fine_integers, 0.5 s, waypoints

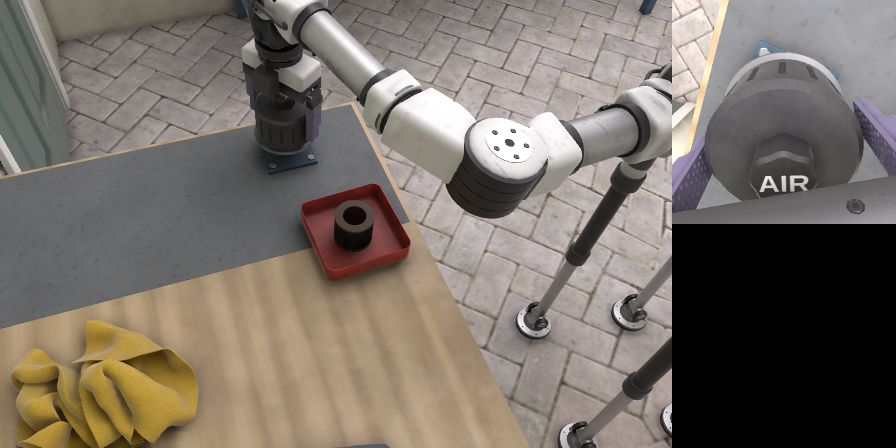R 793 -164 882, 0 0 -100, -71 70 0, 103. Camera 835 559 1575, -11 -59 -80, -99 15 3
79257,-16383,88172,-12117,28982,-49,10267

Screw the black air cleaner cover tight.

79267,-16378,88177,-25850,17919,-20,10266
